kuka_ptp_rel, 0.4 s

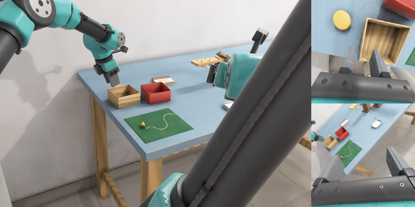R joints 21 -2 144 149 30 8, 451 -293 1086, 90 7 -42, 0 -99 -16, 93. L joints -9 59 66 -13 44 150, 819 142 883, 21 -21 -95, -71 -71 0, 34. Camera -230 -230 1365, 87 16 -47, 19 -98 3

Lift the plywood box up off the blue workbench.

R: PTP_REL {A1 -5.48, A2 11.70, A3 -13.04, A4 1.54, A5 -16.58, A6 -2.94}
R: GRIP(66.1)
L: PTP_REL {A1 0.78, A2 4.08, A3 -3.01, A4 0.13, A5 -1.06, A6 -1.14}
L: GRIP(21.7)
